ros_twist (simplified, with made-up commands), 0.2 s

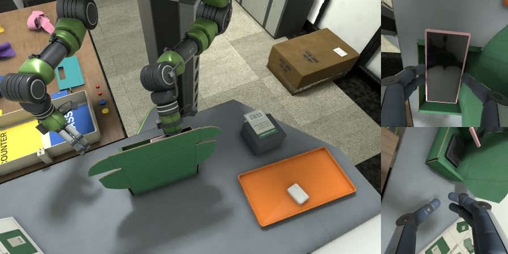R 564 -49 150, 20 63 -75, 23 71 66, 15, tips 0 -16 146, 12 16 147, -12 15 146. L 442 210 131, 0 1 -100, 77 64 1, 66, tips 0 41 145, 12 -42 146, -12 -42 146. Base. Camera 806 386 821, -52 -17 -84, -30 95 0

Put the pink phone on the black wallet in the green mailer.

right_twist: {linear: {x: 0.000, y: -0.002, z: 0.000}, angular: {x: 0.00, y: 0.00, z: 0.00}}
right_gripper: {position: 0.015}
right_thumb: {thumb_x: 0.000, thumb_y: 0.000, thumb_z: 0.000}
right_index: {index_x: 0.000, index_y: 0.000, index_z: 0.000}
right_middle: {middle_x: 0.000, middle_y: 0.000, middle_z: 0.000}
left_twist: {linear: {x: 0.101, y: -0.112, z: -0.125}, angular: {x: 0.01, y: 0.03, z: -0.08}}
left_gripper: {position: 0.051}
left_thumb: {thumb_x: 0.000, thumb_y: 0.000, thumb_z: 0.000}
left_index: {index_x: 0.000, index_y: 0.000, index_z: 0.000}
left_middle: {middle_x: 0.000, middle_y: 0.000, middle_z: 0.000}
cmd_vel: {linear: {x: 0.000, y: 0.000}, angular: {z: 0.00}}
